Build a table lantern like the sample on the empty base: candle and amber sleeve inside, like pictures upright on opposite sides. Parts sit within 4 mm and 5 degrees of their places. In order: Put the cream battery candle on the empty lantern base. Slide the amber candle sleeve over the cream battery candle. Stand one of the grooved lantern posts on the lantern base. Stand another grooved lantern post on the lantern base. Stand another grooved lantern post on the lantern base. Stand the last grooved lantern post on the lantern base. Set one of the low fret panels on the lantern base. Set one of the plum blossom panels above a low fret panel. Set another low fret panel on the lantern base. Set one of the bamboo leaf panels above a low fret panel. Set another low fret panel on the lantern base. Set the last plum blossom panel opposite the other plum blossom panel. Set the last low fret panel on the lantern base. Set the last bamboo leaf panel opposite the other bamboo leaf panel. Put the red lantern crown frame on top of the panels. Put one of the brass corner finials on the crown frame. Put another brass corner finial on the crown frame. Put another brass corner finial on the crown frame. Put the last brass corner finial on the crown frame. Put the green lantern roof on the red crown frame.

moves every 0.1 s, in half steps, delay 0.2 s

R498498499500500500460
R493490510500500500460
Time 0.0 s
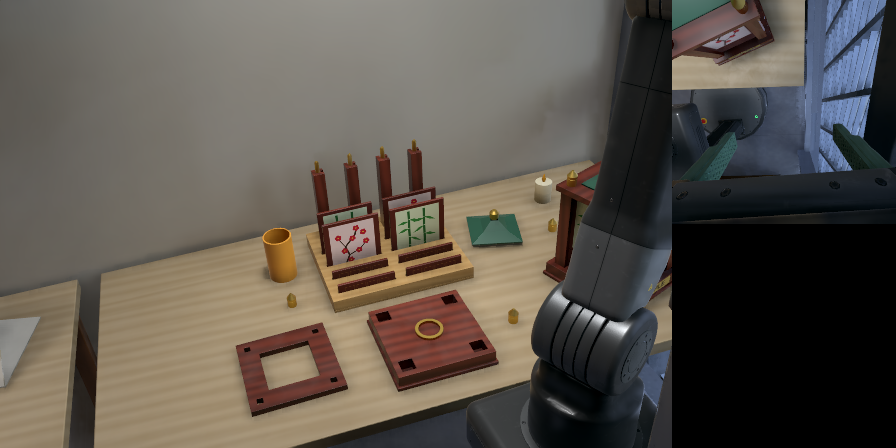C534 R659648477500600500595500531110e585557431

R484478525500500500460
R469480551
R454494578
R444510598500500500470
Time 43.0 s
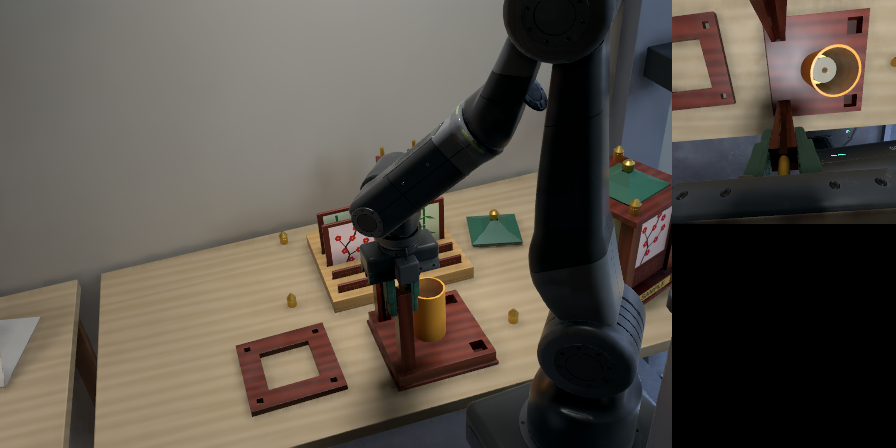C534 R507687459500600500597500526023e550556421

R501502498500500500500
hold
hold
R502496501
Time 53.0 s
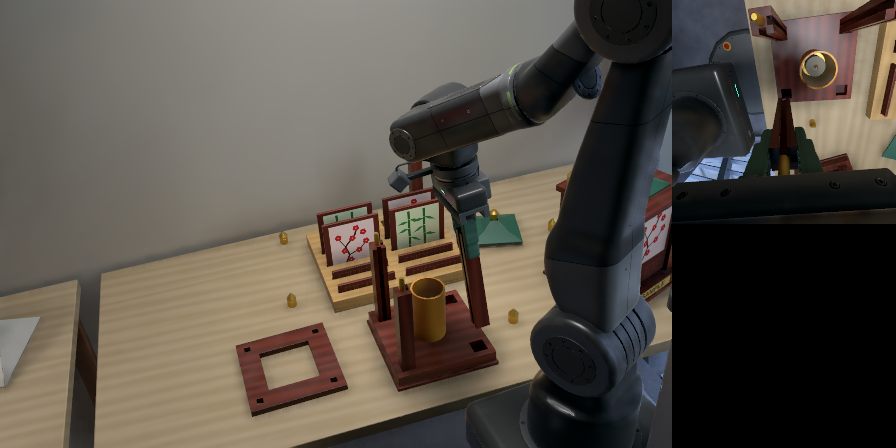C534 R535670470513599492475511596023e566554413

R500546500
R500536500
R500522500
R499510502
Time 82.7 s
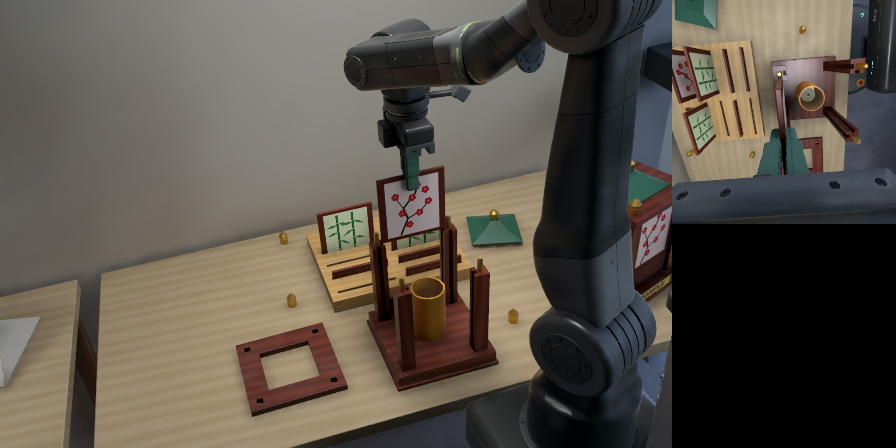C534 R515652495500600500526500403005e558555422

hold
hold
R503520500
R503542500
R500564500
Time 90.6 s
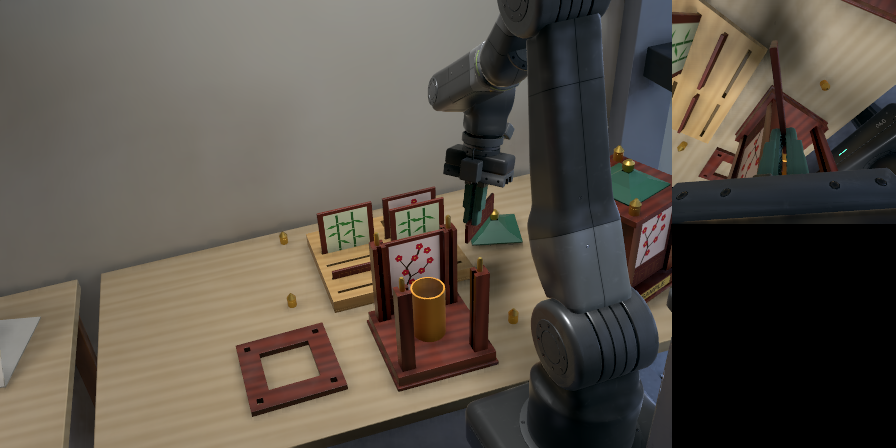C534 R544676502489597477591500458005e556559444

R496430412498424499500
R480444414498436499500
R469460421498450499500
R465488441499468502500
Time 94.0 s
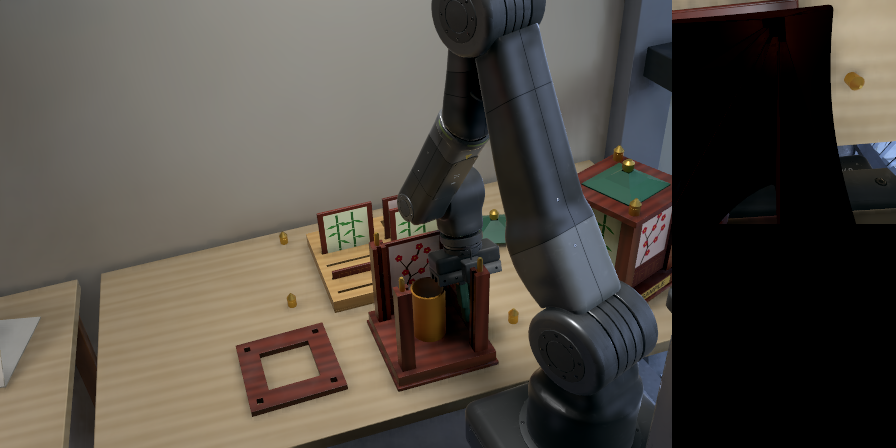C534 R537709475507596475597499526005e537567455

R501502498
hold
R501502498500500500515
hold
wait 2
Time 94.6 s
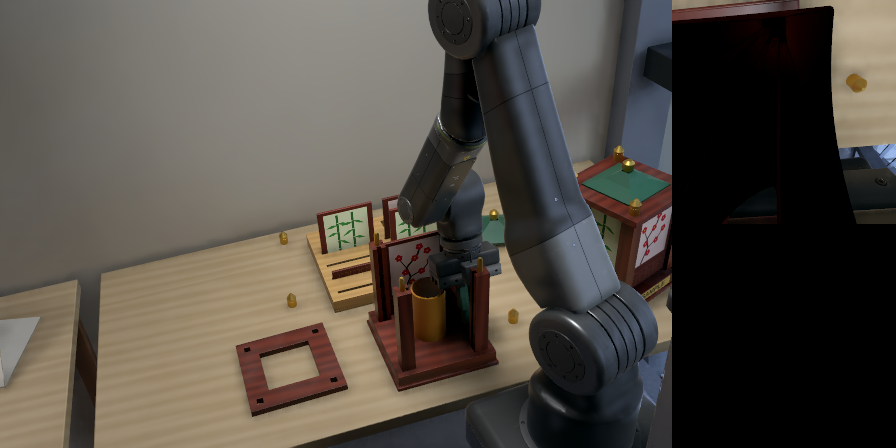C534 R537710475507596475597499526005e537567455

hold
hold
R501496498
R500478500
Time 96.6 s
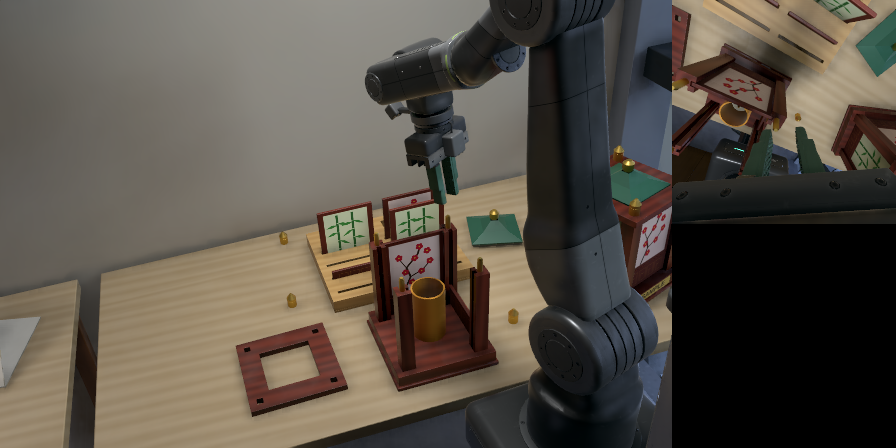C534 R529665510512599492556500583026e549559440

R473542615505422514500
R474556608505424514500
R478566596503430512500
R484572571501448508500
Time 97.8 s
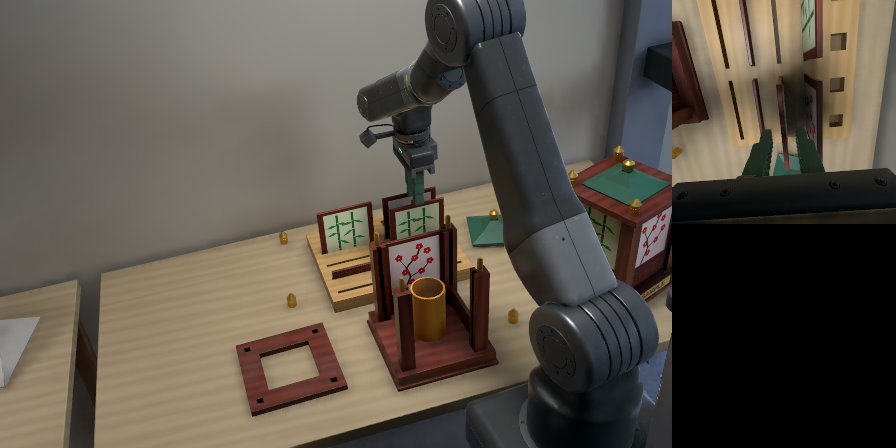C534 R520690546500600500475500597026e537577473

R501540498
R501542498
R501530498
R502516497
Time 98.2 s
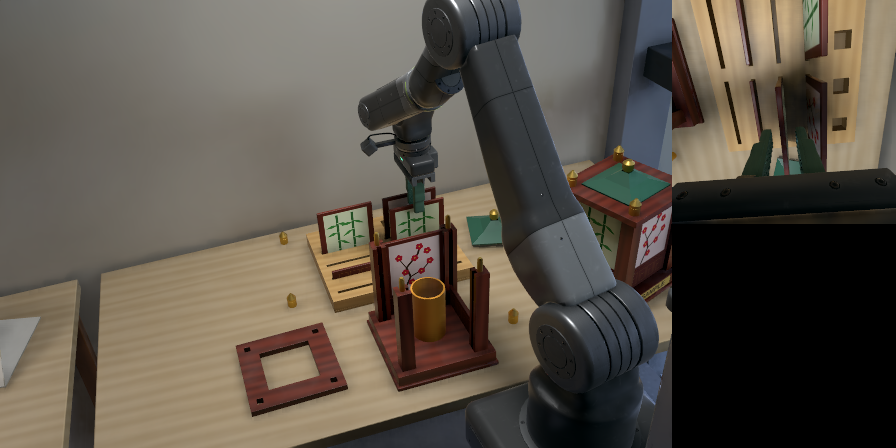C534 R520697546500600500475500597026e536579476

R501504498
hold
R498498499500500500474
hold
R501500498
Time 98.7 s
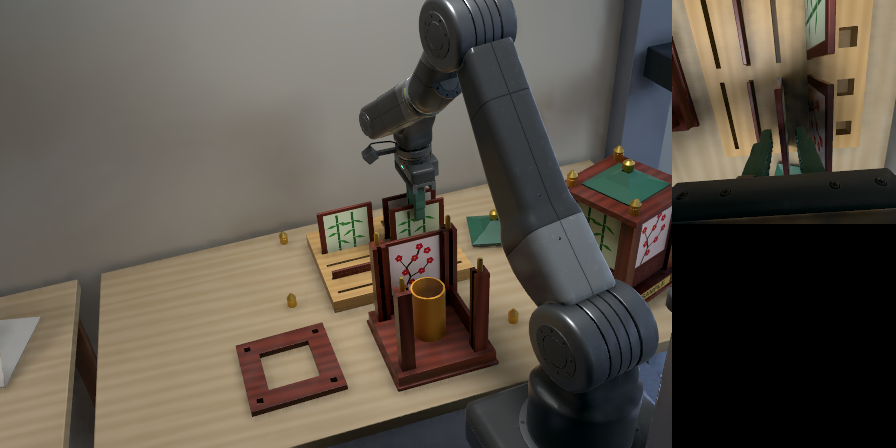C534 R520699546500600500475500597026e535580477

hold
hold
hold
hold
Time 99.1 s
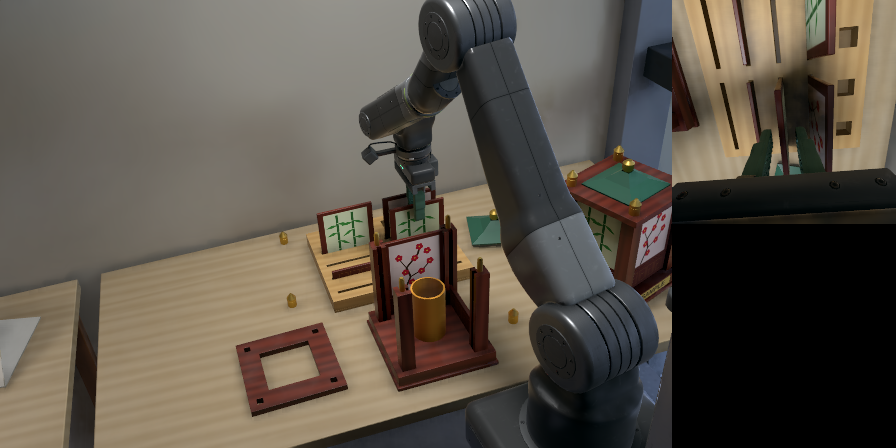C534 R520699546500600500475500597026e535580477

hold
R501496498
R501482498
R501466498
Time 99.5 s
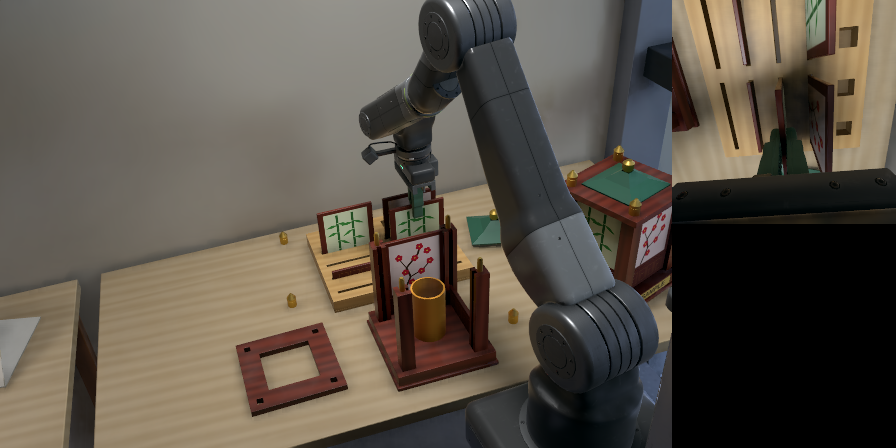C534 R520699546500600500475500597005e535580477

R501454498
R501452498
R500466497
hold
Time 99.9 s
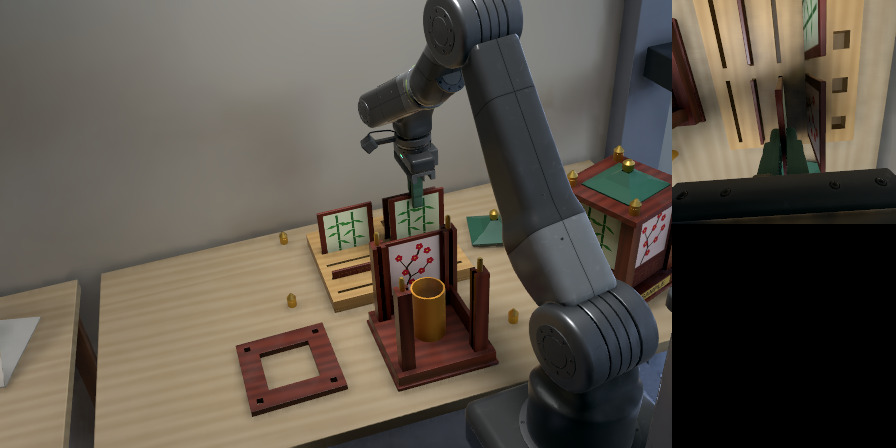C534 R520691546500600500475500597005e537577473

hold
hold
R512480491502502501500
R521458478502508501500
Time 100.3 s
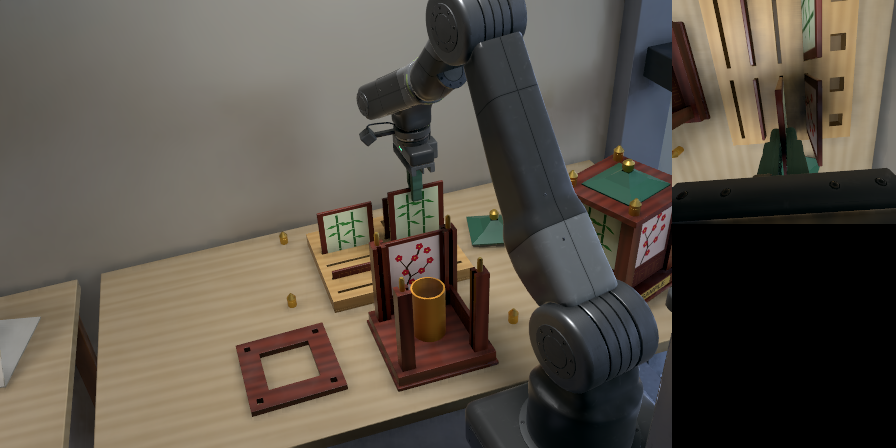C534 R520689545500600500475500597005e537576472

R534438458500524500500
R540428440497544500500
R541422426499562502500
R538422416500572500500
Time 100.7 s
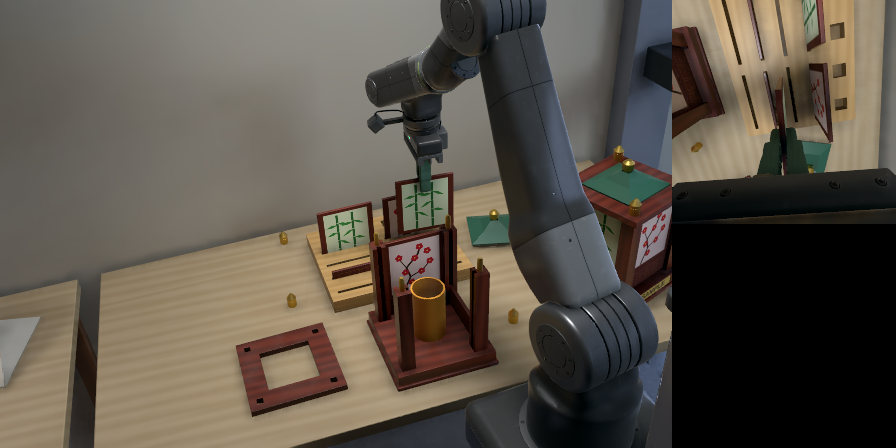C534 R527677538500600500493500600005e544568461

R535426411498576499500
R529428409498578499500
R523428407497578500500
R518430403497578500500
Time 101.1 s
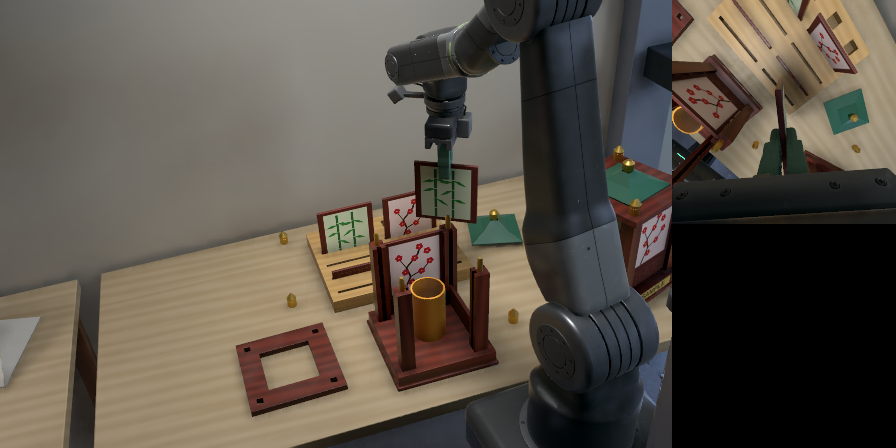C534 R534661519500600501547499588005e553558440

R512434401498578499500
R506436399498576499500
R498446403499564502500
R491462413499546502500
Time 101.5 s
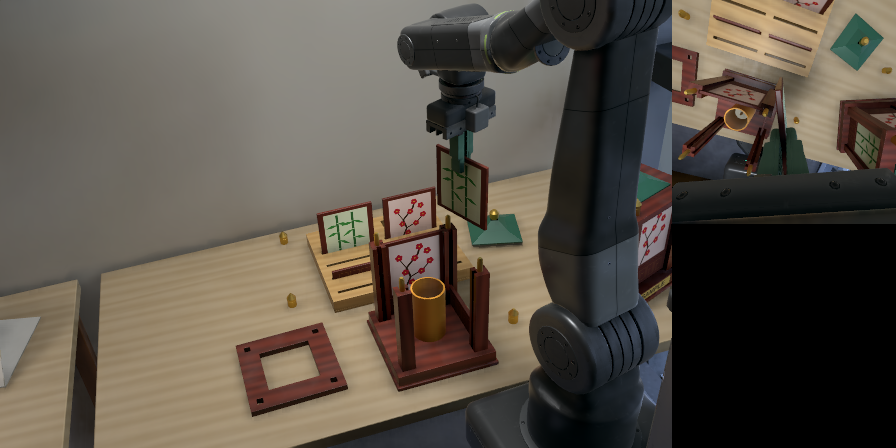C534 R537647499500600501587499549005e564554416

R487490435498526499500
R487514458498512499500
R490530480
R496534495499502502500
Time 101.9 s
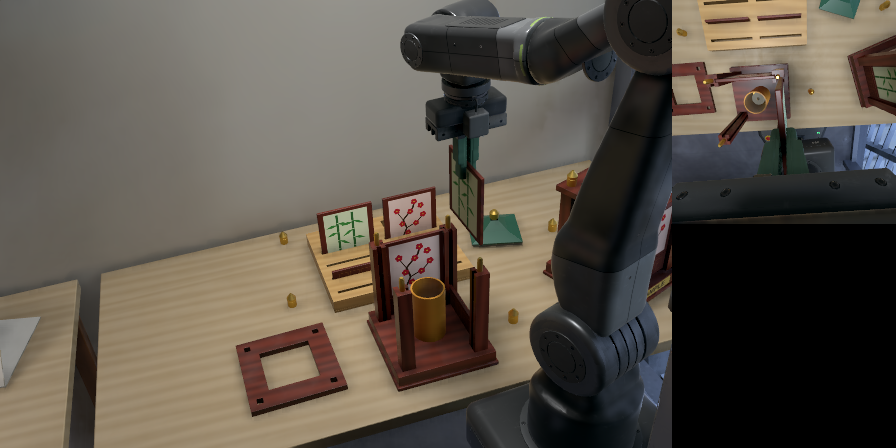C534 R535644484500600501596499527005e572555404

R500530500
R500526500
R500520500
R500514500
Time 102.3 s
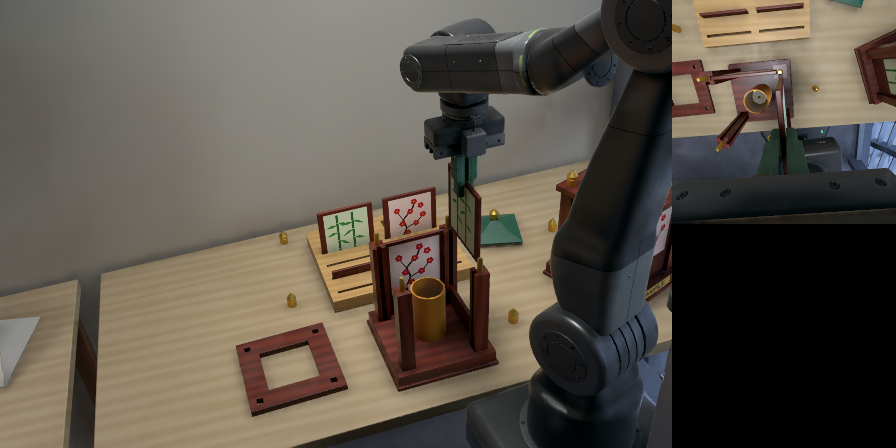C534 R535651483500600500597500526005e571555406

R500508500
hold
hold
hold
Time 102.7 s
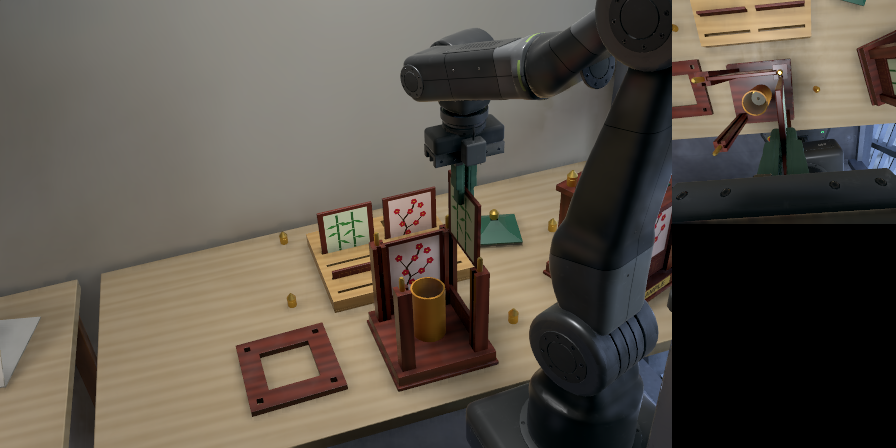C534 R535653483500600500597500526005e570555407

R500520500
R500544500
R500564500
R500576500
R500582500
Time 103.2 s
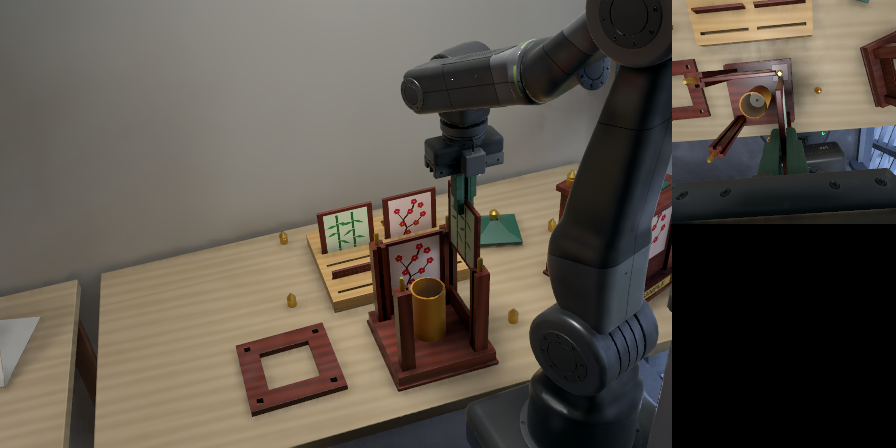C534 R535661483500600500597500526005e567554411

R500578500
R500564500
R500548500
R500534500
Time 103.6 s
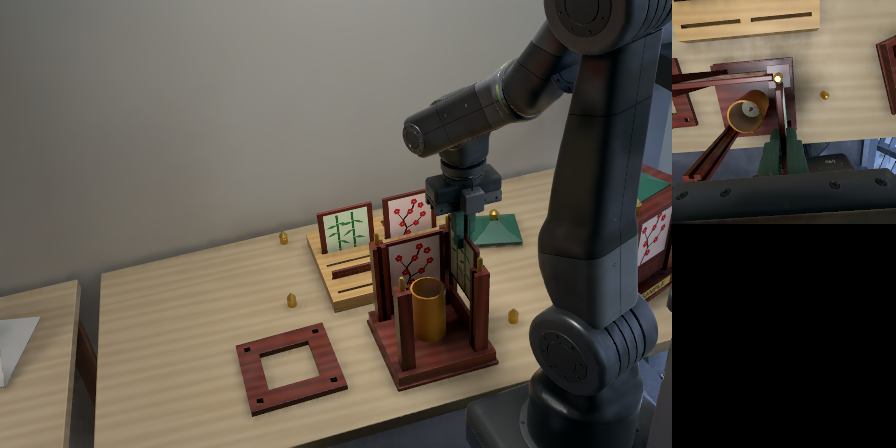C534 R535678483500600500597500526005e560555422

R501522498
R503510500
hold
R500500500
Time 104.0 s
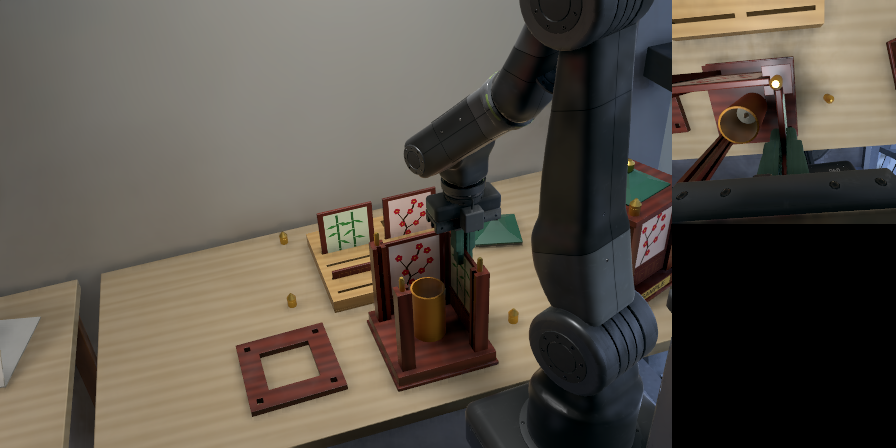C534 R535683483500600500597500526005e557555426

hold
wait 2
R500500500500500500515
hold
hold
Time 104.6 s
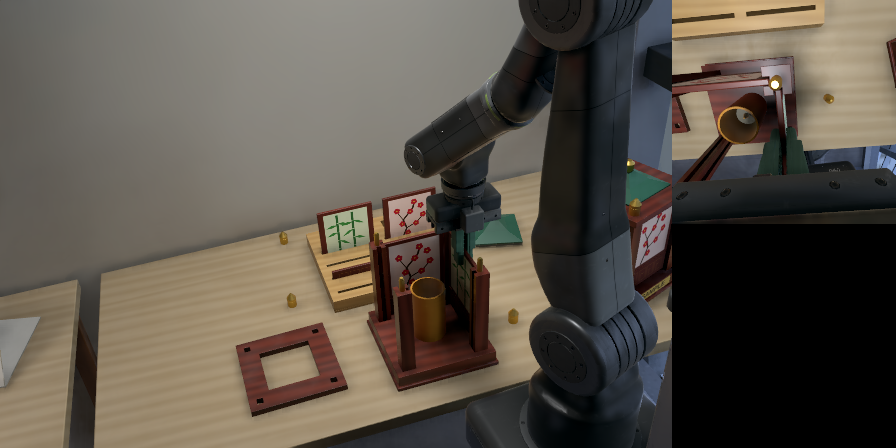C534 R535683483500600500597500526005e557555426

hold
R501494498
R501482498
R500470500
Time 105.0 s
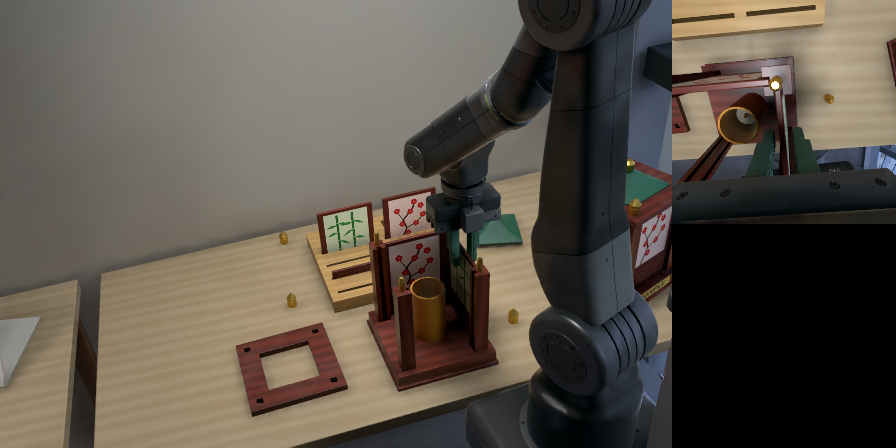C534 R535683483500600500597500526020e557555425

R500460500
R512458507500496500500
R531460519500492500500
R549478542497476498506
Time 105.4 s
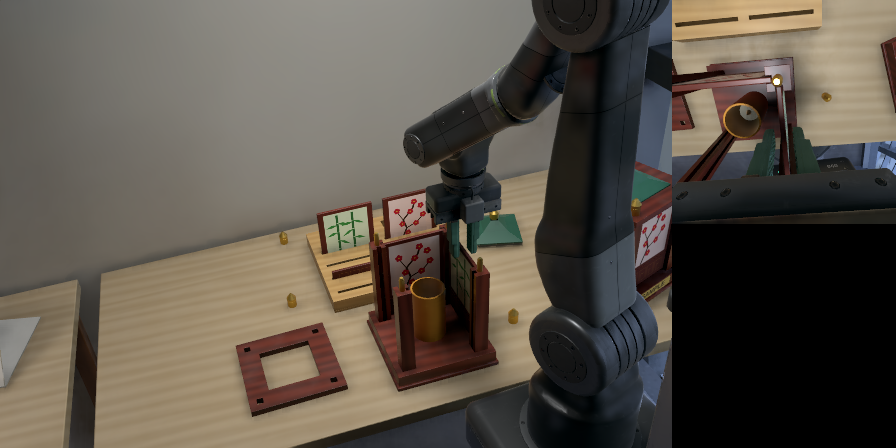C534 R535676484500600500596500527020e561555420

R562504567492454497500
R558528586489436494500
R543544595489426492500
R525554596491422488500
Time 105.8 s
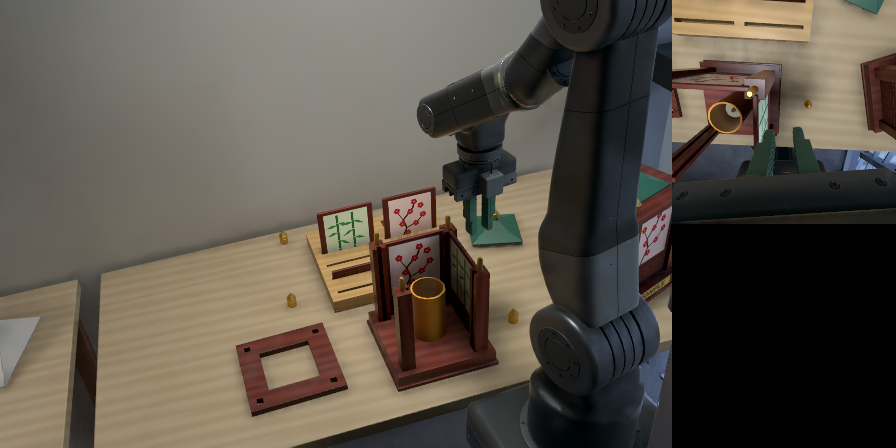C534 R546673495501600497587501549020e558556430

R508560596494422488500
R488562592496422489500
R474566588497420488500
R458568581498420486500
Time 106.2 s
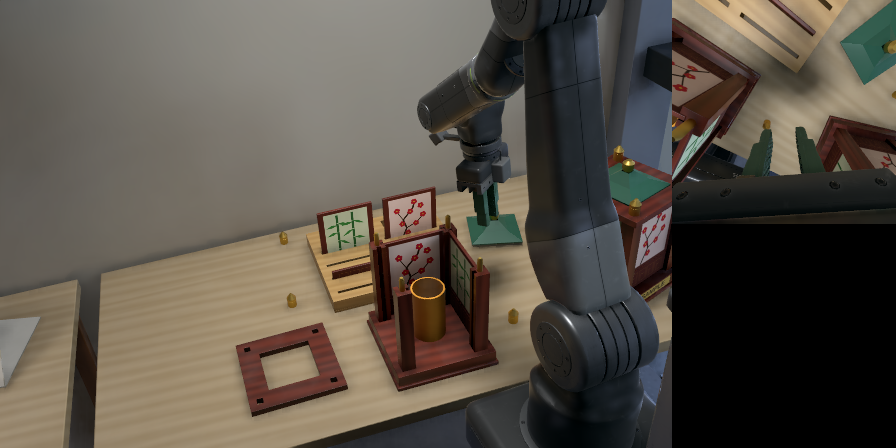C534 R550685515512599493546500589026e549564456

R446568575500424487500
R443566559503436490500
R444562541503454492500
R455552523502474497500
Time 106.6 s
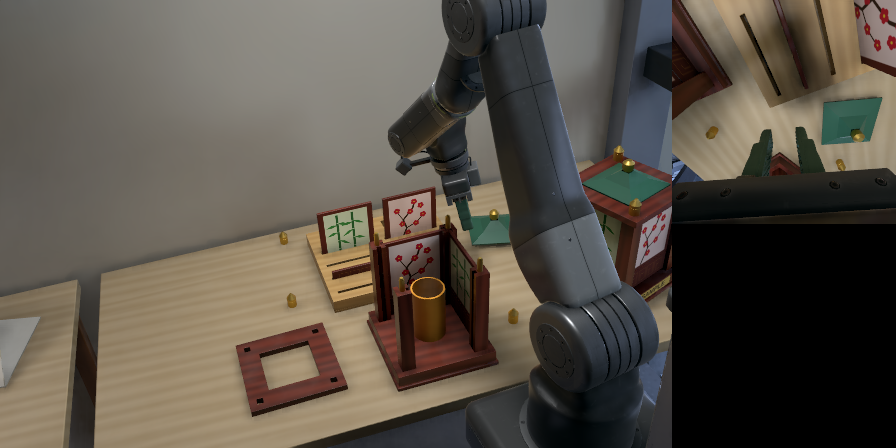C534 R540699532523597501492501600026e537576472

R474540511501488498500
R489522504
R496510499
R498502499502500501500
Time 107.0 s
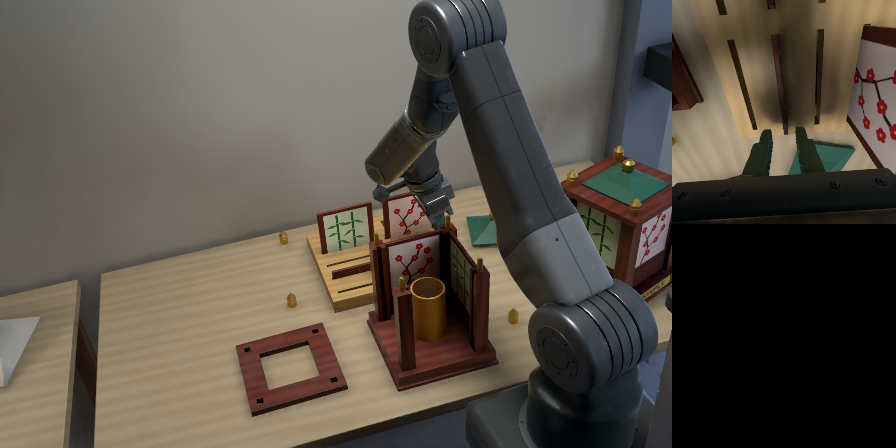C534 R533710537526597506475501597026e531582477

hold
R501498498
hold
hold
R501498498
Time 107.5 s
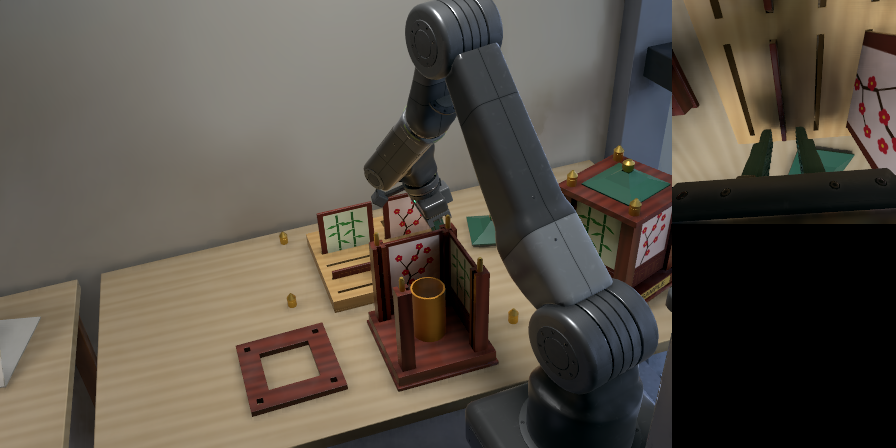C534 R532710537525597507475500597026e531582477

hold
R501498496
hold
R501498498
R500500500
R500512500
R501524498
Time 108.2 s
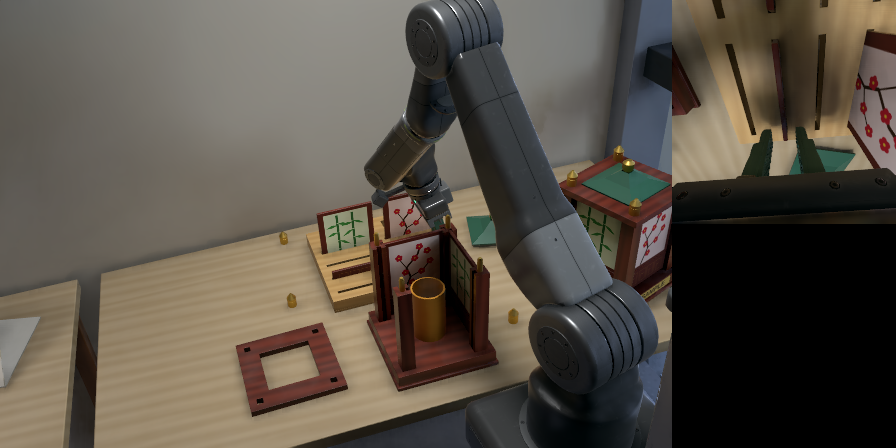C534 R532710537525597507475500597026e531582477

R501524498
R501518498
R501510498
hold
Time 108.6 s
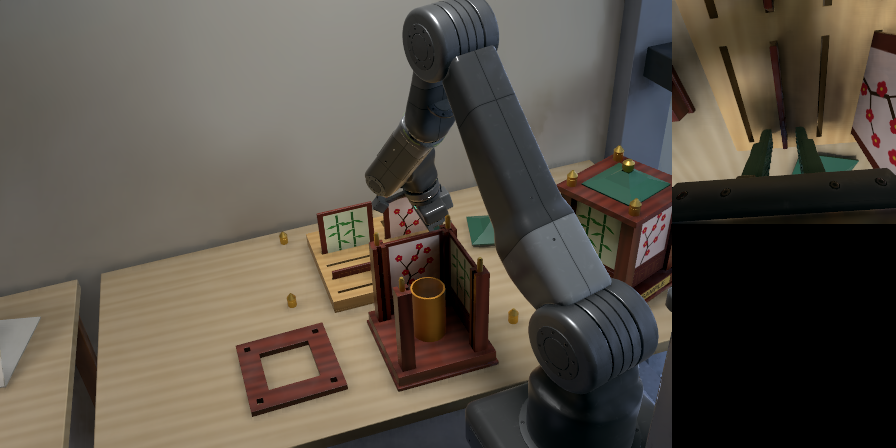C534 R532715537525597506475500597026e530585479

hold
R501498498500500500474
hold
hold
hold
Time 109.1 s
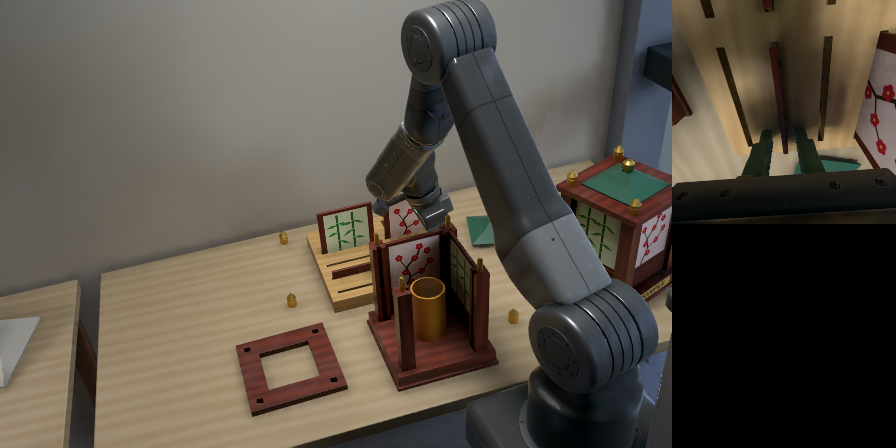C534 R532716537525597506475500597026e529585480

hold
hold
R500496497
R501484498
R501468498
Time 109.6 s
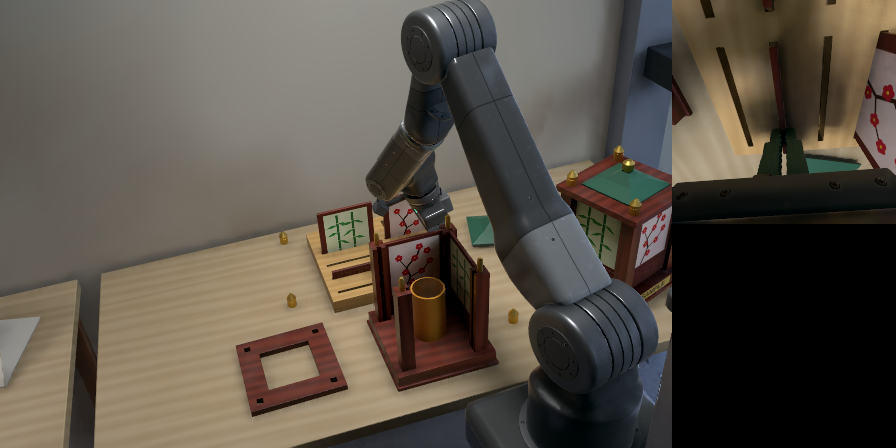C534 R532716537525597506475500597005e529585480

R501454498
R501450498
R500466500
hold
